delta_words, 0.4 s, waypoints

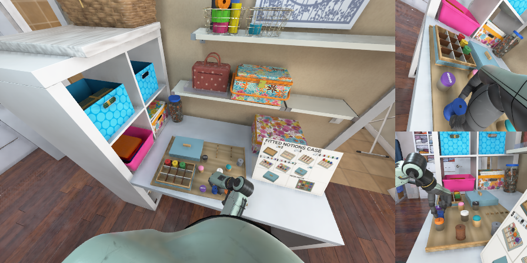R 108 820 312, 0 100 0, -65 0 76, 21, tips 20 27 149, 20 82 150, 8 52 90, -13 49 79. Base. Head 33 46. Camera 878, 0 72 70, 100 0 0

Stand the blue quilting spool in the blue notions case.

R left 1 up 18 away 1 tipaway 0 close 16t501510498i501490497m500500493r500500494 B500500500
